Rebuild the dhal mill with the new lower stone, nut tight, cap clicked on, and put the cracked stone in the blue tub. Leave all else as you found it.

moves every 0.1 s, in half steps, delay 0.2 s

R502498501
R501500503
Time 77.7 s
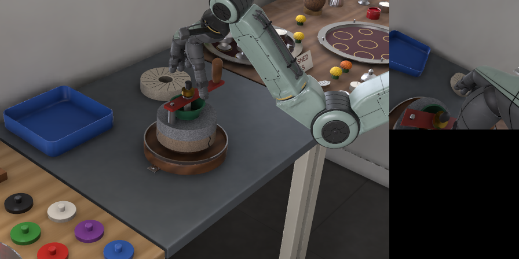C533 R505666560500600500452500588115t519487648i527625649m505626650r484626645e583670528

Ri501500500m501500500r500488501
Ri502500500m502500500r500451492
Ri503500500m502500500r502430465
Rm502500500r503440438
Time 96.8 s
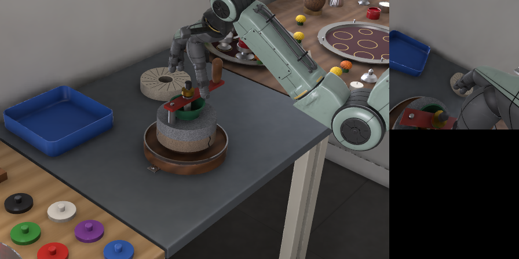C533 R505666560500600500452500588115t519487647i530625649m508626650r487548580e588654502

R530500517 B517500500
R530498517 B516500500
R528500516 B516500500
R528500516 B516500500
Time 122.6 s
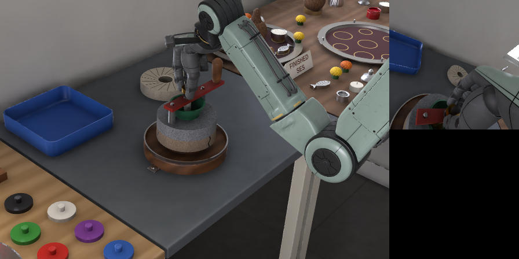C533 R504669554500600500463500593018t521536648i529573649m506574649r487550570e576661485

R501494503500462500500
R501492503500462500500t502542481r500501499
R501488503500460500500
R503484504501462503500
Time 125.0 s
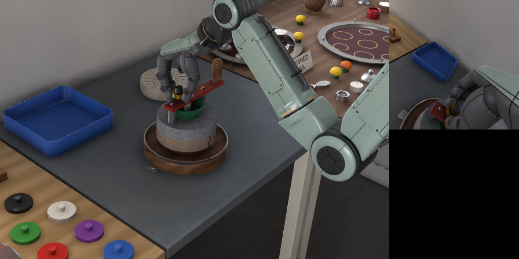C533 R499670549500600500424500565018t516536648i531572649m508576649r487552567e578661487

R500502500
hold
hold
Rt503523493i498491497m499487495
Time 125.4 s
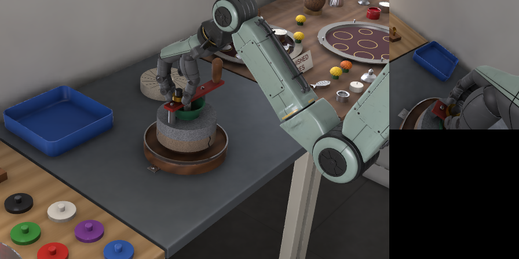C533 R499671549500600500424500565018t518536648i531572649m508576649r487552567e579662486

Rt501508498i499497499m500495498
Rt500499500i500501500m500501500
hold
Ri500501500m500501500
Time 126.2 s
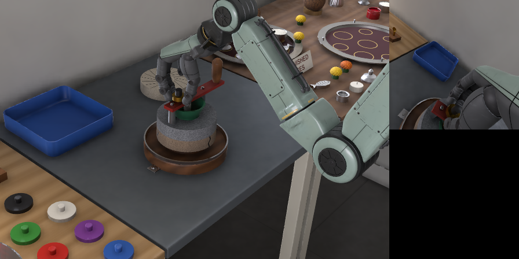C533 R499671549500600500424500565025t518533648i532576649m508579650r487552567e579662486

Ri499504500m500502500r500499506
Rt501500500r500499507
R501492498m500499500r500499506
R503482499r500498505
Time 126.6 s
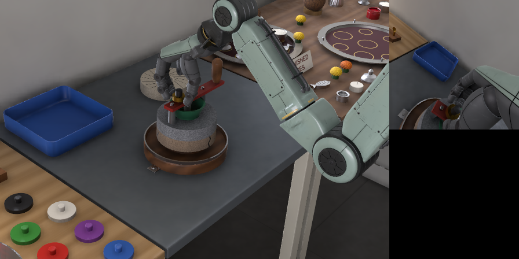C533 R499671549500600500424500565032t519530648i531581649m508583650r487550574e579662486

R503478499r500499503
R504482497
R501488498
hold
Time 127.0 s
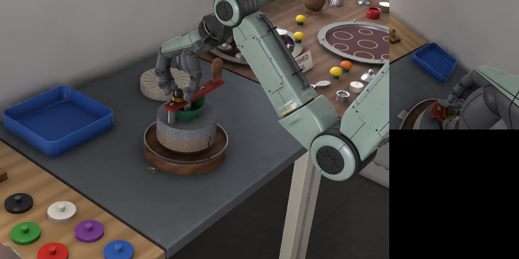C533 R500667549500600500424500565032t519531648i531581649m508582650r487549579e578661487

hold
hold
Rt500502500i500498500m500497500
Rt500503500i500497500m500495500
hold
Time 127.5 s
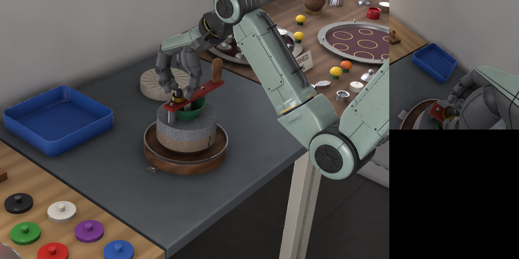C533 R500666549500600500424500565030t519531648i531580649m508580650r487549579e577661488

Rt500503500i500497500m500495500
Ri500497500m500495500
Rt500503500i500497500m500495500
Ri500497500m500495500
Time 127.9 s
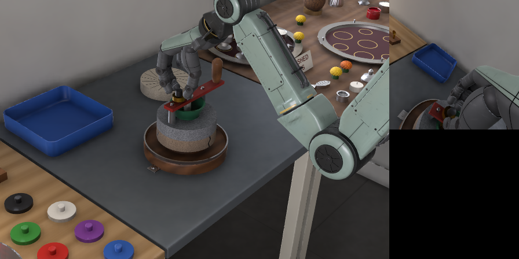C533 R500666549500600500424500565022t519534648i531577649m508575650r487549579e577661488

Rt500503500i500497500m500495500
Rt500503500i500497500m500495500
Rt500503500i500496500m500495500
Rt500503500m500495500
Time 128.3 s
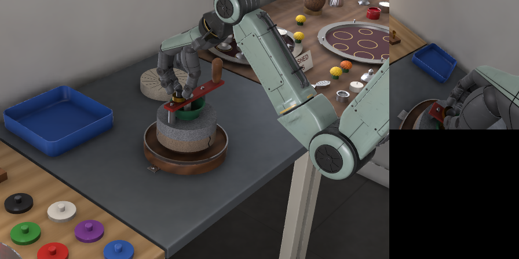C533 R500666549500600500424500565014t520537648i531573650m508569650r487549579e577661488

Rt500499501i500496501m500499500
Ri500496500m500501499
Rt500499500i500495500
Ri500494500
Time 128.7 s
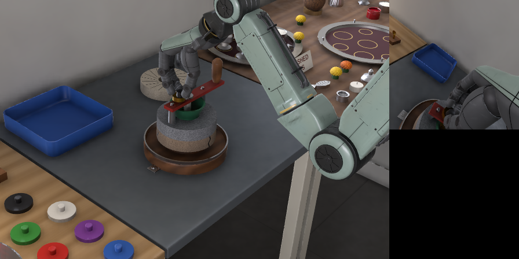C533 R500666549500600500424500565012t520537649i531569650m508567650r487549579e577661488

Ri500495500
Rt500505499i500499499
Rt500509498i499500498m500498499r500500498
Rt500507499i500501499m500499500r500500496
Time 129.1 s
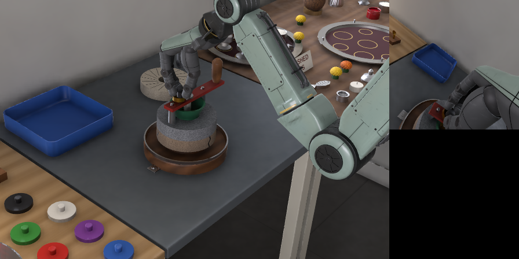C533 R500666549500600500424500565009t519538649i531564650m508568649r487549579e577661488

Rt500504500i499499500m500498500
Rt500504499r500500497
Ri499497499m500497499r500501497
Rr500501497
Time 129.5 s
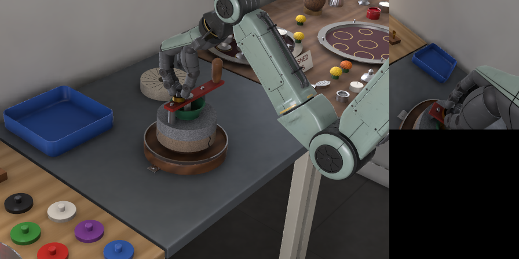C533 R500666549500600500424500565008t519540649i530566650m508568650r487549575e577661488

R498494499r500501497
R494482495
R478482481
R458496462
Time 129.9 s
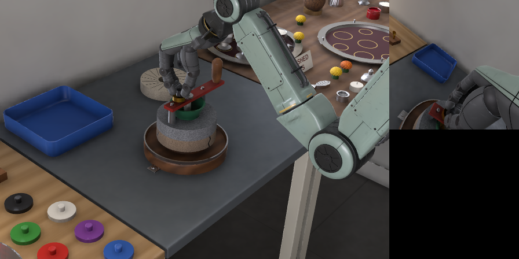C533 R499664548500600500424500565008t519540648i530565649m508568650r487550572e576660488

R443518448
R436536440t501505499m499496498r500500499
R436554440
R440568444
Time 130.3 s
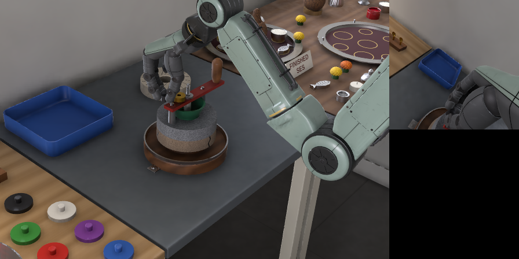C533 R488668538501600500424501565007t519540648i530565649m508567650r487550571e572660484

R448578452t501506498r500501499
R455586460t500507498i500497499r500501498
R465592467
R477598478499498502500r500501498
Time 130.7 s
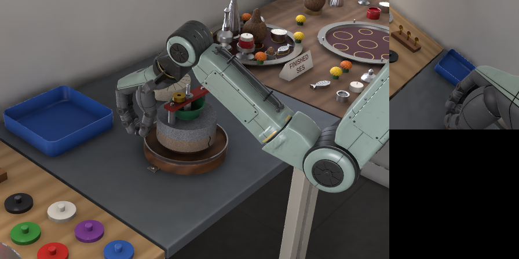C533 R476684527501600500424501565007t520540648i530565650m508567649r487551570e573661478

R486586487m500496498
R495564496501500503500
R501544498
R501526498t500506499i499498500m500497499
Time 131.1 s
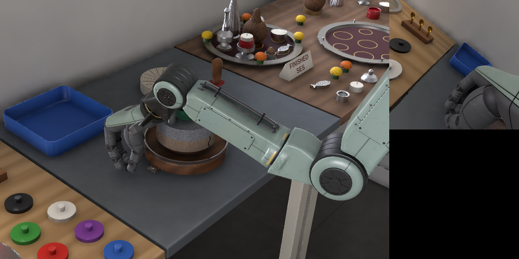C533 R472703523501600500424501565006t520540648i531565649m508567649r487552568e575663475

R500512500t500504499i499499500r500499501
hold
Rr500499502
hold
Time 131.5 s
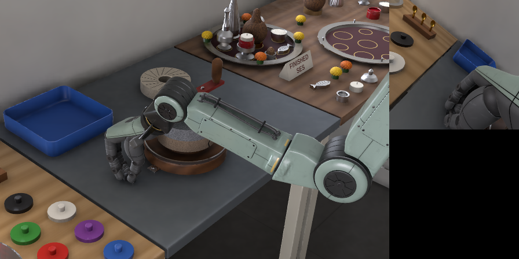C533 R472707523500600500424500565007t520540648i530565650m508567649r487551569e576663474

hold
Rt500502499m500499499
Rt500500501i501500500m500499500r500500499
Rt500499500i500501500m500501500
Rm500501500
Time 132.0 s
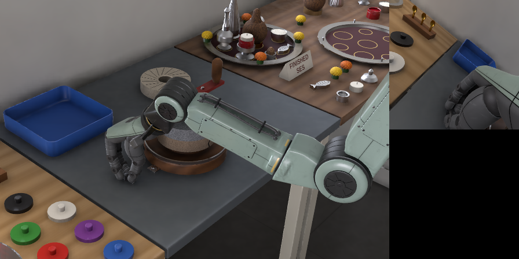C533 R472707523500600500424500565008t520539649i530565650m508567649r487551570e576663474

Rt500499499i499502500m500502500
Ri500502500
Rt500495500i500506500m500506500r500500501
Rt500494500i500510500m500509500r500499505
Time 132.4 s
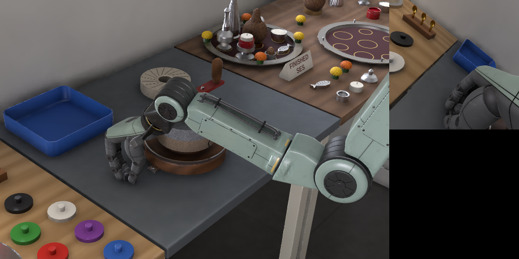C533 R472707523500600500424500565012t519537648i530568650m508569650r487550569e576663474

Rt500496500i500509500r500499506
Rt500499500r500498507
Rt500502500r500499506
hold
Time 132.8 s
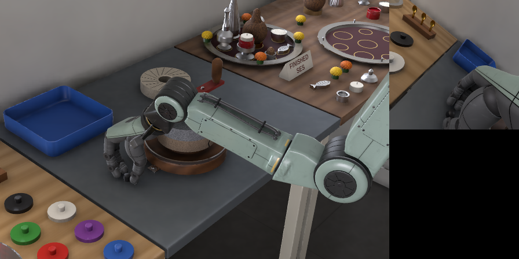C533 R472707523500600500424500565025t519533648i530577650m508578650r487549575e576663474

R500492500
R500480500r500500501
R500478500
hold
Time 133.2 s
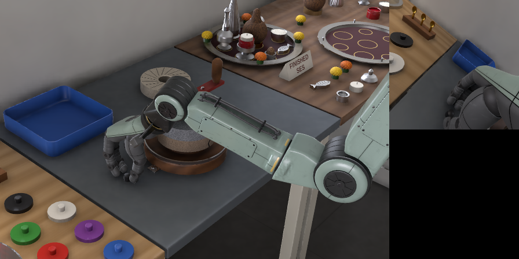C533 R472705523500600500424500565024t519534648i530577650m508578650r487548579e576663475

hold
hold
Rt500498501i501505500m500501500
Rt499480503i501525500m501514501r500500507
Rt497454498i500553492m500541497r498511532
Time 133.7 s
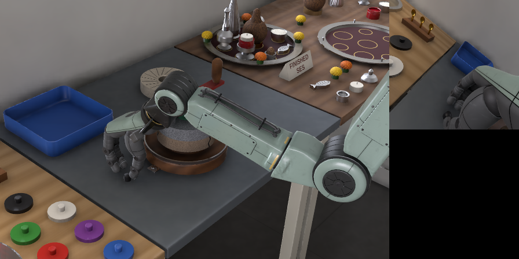C533 R472703523500600500424500565024t519534648i530578650m508578650r487548579e576663475

Rt500434483i498565480m498561487r496554554
Rt500443477i496547481m497560478r495597538
Rt500466480i497527483r499596509
Rt501487489i498511491m499518487
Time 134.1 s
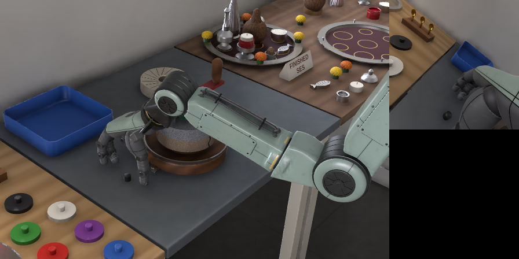C533 R472703523500600500424500565115t519470638i529644635m507637639r483597635e576663475

Rt501495495r502521489
Rt501498497
R503496504t500502500i500499502m500498503r500497503
R515484514499500502500t500505503i500496505m500496505r500495505
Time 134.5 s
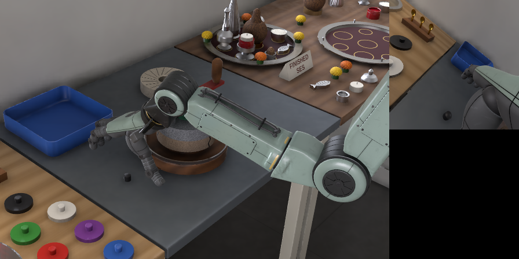C533 R472703523500600500424500565115t519457627i527655626m506655627r484656623e576663475

R530472526t500506504r500495505
R545456540498500504500t500505505i500494505m500495505r500495505
R558444550497500505500t500503505i500495504m500495504r500496504
R563440557497500505500t500503505
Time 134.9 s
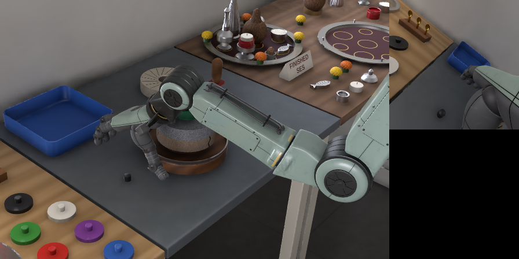C533 R476699527499600499424499565115t519461629i527651630m506651631r484651628e579664476

R563440557496500503500t500507504i500494503m500497501
R563442557496500503500t500499500i500499501m500499501
R563444557498500504500t500503502i500498501m500499501
R559448553498500504500t500512506i500493503m500495502
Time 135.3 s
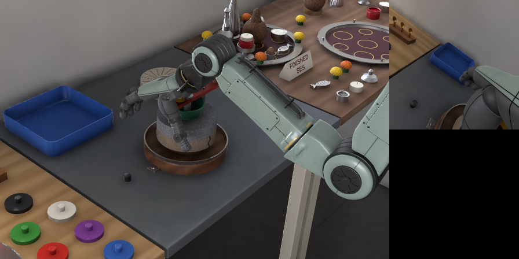C533 R490685540495600497424498565115t519467635i527645635m506647635r484648631e583664480

R551458547t500500501i500501500m499500500
R535478533499502502500t500495498
R520502519m500503499
R507526508t500496497
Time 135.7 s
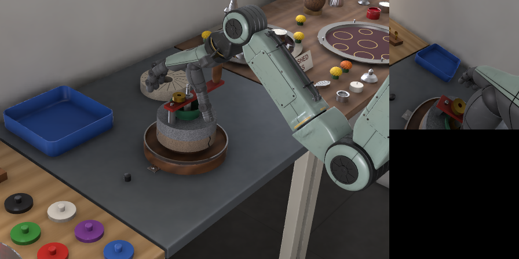C533 R502675551491600496424496565115t519472639i527643636m505645636r484648631e585664485

R502542501
R501546498
R500546500
R500544500
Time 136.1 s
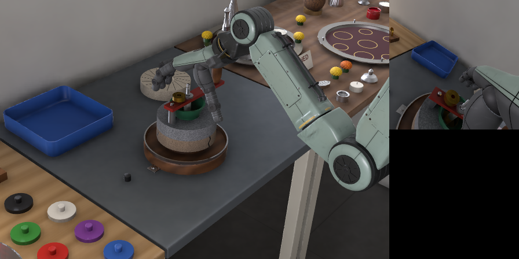C533 R504682552491600496424496565115t519465635i527646635m505646635r484648631e588665482

R500534500500500500500
R500518500
hold
hold
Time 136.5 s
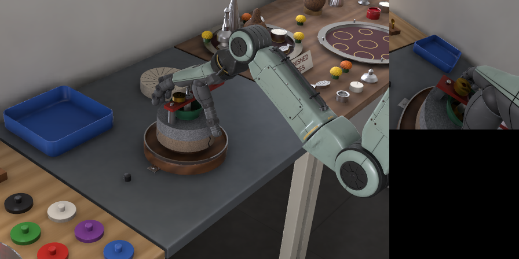C533 R504690553492600495424497565115t519465635i527646635m505646635r484648631e589665481

Rt500502501i500498502m500498502r500497502
Rt500506503i500494505m500495505r500494505
Rt500509505i500491507m500492507r500491507
Rt500508506i500489508m500490508r500489508
Rt500496497i500489507m500489507r500489507
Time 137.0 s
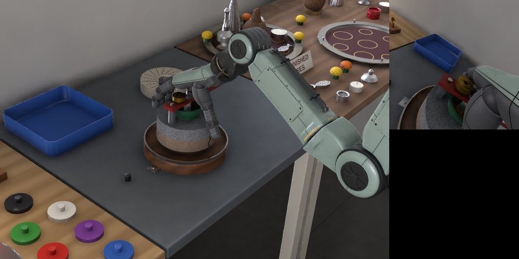C533 R504690552492600495424497565115t519469637i527641639m505642640r484642636e589665480

Rt500493496i500491506m500488507r500489507
Rt500494496i500497501m500495502r500494504
Rt500504502i500494502m500499499
Ri500493502
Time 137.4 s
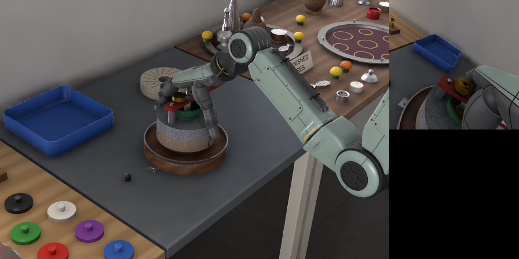C533 R503689553491600496424496565115t520465635i527637644m505632647r484629644e589665481

Ri500493501
hold
hold
hold
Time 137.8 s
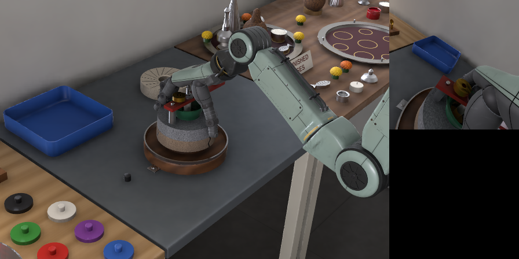C533 R503689553491599496424495565115t520470638i528633646m505632645r484629644e589665480

Rt500504502i499494503m500497502r500497501
Rt500505502m500496501
Rt500506502i500493503m500496501
Rt500506503i500491504m500495502r500497500
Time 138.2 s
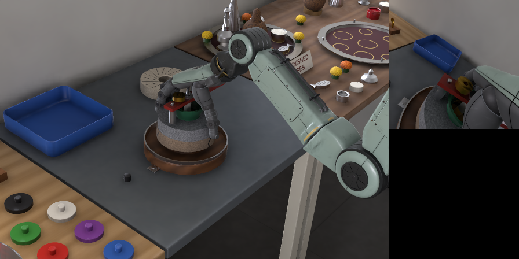C533 R503690553491600496424496565115t520473639i527632645m505632646r484628645e589665480

Rt500506503i500490504m500495502
Ri499489504m500495502r500497501
Rt500506502i499488504m500495501r500496501
Ri499487504m500494501
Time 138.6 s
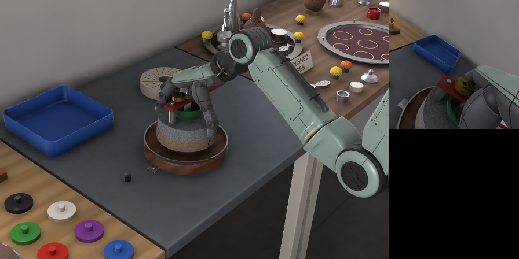C533 R503689553491599496424495565115t520477641i528632646m505630647r484626645e589665480

Rt500507502i499487504
Rt500508502i499486504m500494501
hold
Rt499509502i499486504m500493501r500495501
Rt499510503i499485505
hold
Rt498511503i499483505m500492501
hold
Rt497512503i499480505m501491501r501494502
Rt497513503
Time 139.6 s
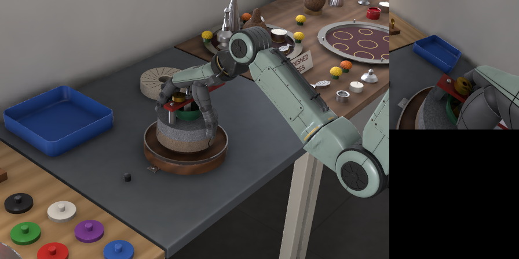C533 R504689553491600496424496565115t521479643i527631646m505631647r484626645e589665481

Rt497514503m501490501
Rt497515504i499480506
hold
Rt497516504i499478506m501488502
hold
Rt496518504i499476506
hold
Rt496520504i499475506m501487502r501492502
hold
Rt496521504i499473506m501486502
hold
Rt496523504i498472506m501485502r501491502
hold
Rt496525505i498471507m501484502
R501500498
R501496498
R501492498t496527505i498468507m501483502r501490502
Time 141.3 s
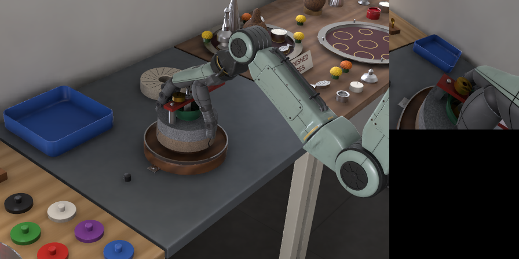C533 R504689553492600496424496565115t520480643i528632646m505631647r484627645e589665481

R501486498
R501482498t496529505i498467507
R501478498
Rt496531505i498466507m501482502r501489502
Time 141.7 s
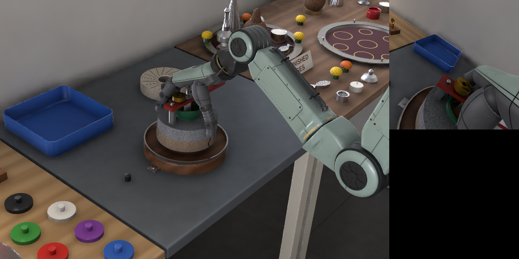C533 R504689553492600495424497565115t520480644i528632646m505631648r484626645e589665481

hold
Rt496532505i499464507m501481502
hold
R500480500
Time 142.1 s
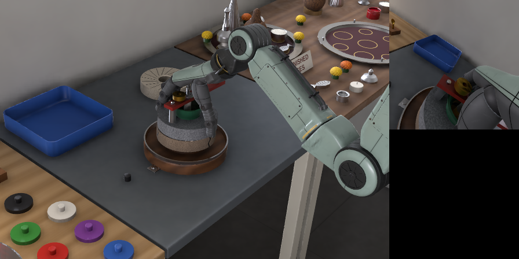C533 R504688553492600495424497565115t520480644i528632646m505631648r484627645e589665481

R500466500
R500448500
R500436500
R502418501t495531505r502488503
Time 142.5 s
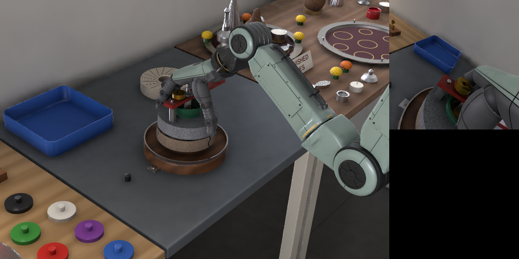C533 R504683552491600495424497565115t520479644i528632646m505631648r484627645e588665482

R502404501
R502400501
R502410501
R506424505
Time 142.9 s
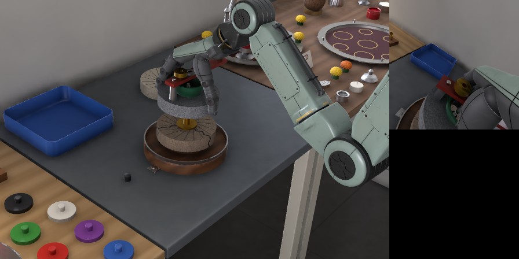C533 R504666553491599495424496565115t520479644i528631646m505631648r484626646e582662489

R516442517
R530460530
R545480549t495530505i498463507
R557498561
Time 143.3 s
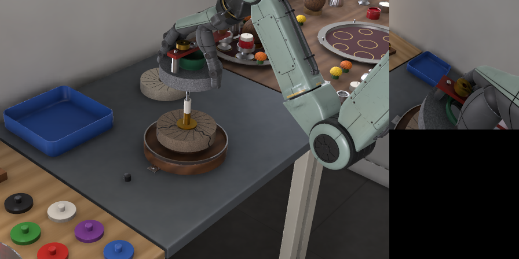C533 R506655555491599495424496565115t520479644i528631646m506631648r484626646e578658496

R564516569
R567530573
R564542569
R560550565
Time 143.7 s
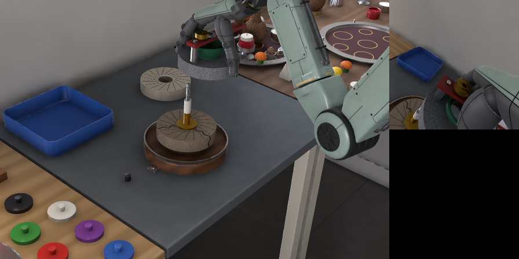C533 R520660572491599495424497565115t520479644i528631646m505631648r484626646e584658501

R557558561
R554564558
R549568550
R543574545
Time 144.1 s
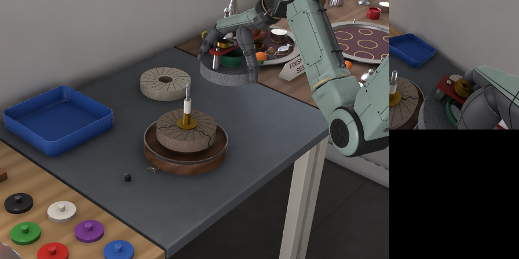C533 R532674586491599494424497565115t520479644i528631646m505631648r484626646e591659502

R535580537
R525580526503500499500
R515568514t496530505m501481502r501487502
R508552506
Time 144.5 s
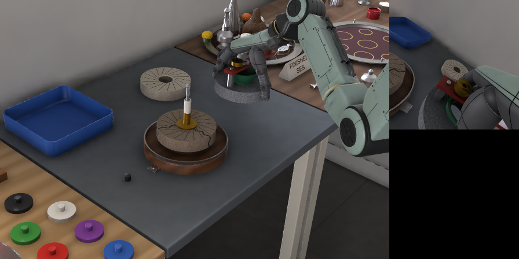C533 R540694595491599494424497565115t520479644i528631646m505631648r484626646e595659502

R502530501t502541505i499468506m500483501r500493501
R501516498
R499506497
R499504497t496539505i499466507r501491502
